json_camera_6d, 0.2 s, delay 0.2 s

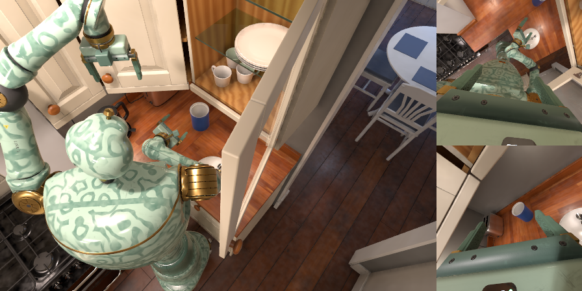R -197 -94 1258, 33 -52 78, 69 70 18, 105. L -289 -201 772, 0 50 86, 100 -6 3, 110. Camera 1503, 0 -50 -86
{"right": {"position": [-0.197, -0.094, 1.258], "rotation": [0.644, -0.481, -0.594, 0.688, 0.704, 0.176], "gripper": 0.105}, "left": {"position": [-0.289, -0.201, 0.772], "rotation": [-0.072, -0.862, 0.502, 0.997, -0.063, 0.035], "gripper": 0.110}}

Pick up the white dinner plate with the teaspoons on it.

{"right": {"position": [-0.198, -0.085, 1.267], "rotation": [0.615, -0.524, -0.590, 0.718, 0.681, 0.144], "gripper": 0.105}, "left": {"position": [-0.289, -0.201, 0.772], "rotation": [-0.071, -0.862, 0.502, 0.997, -0.063, 0.034], "gripper": 0.110}}
